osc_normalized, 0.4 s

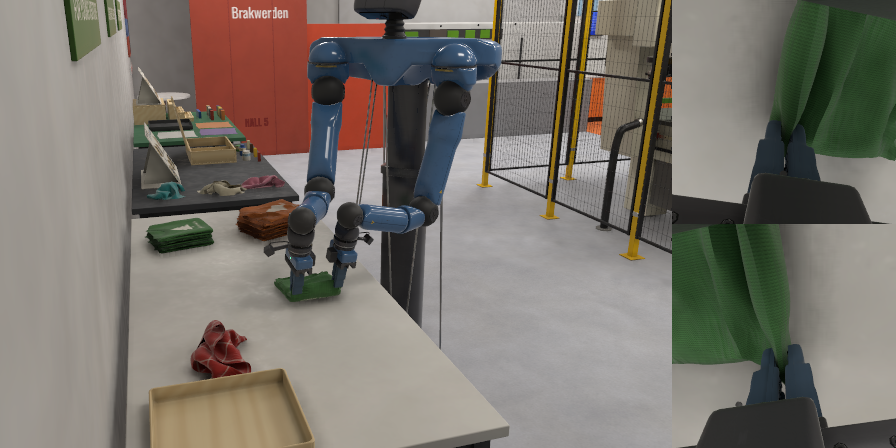R 565 -82 52, -10 -17 -98, 63 75 -19, 9. L 464 3 50, -6 -21 -98, -63 -75 19, 7. Base. Camera 2024 759 800, -85 -42 -31, -44 90 0

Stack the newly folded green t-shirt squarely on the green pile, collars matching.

[-0.063, -0.072, 0.165, 0.045, -0.092, -0.001, 0.84, -0.066, -0.073, 0.163, 0.045, -0.094, 0.001, 0.91, 0.000, 0.000, 0.000]
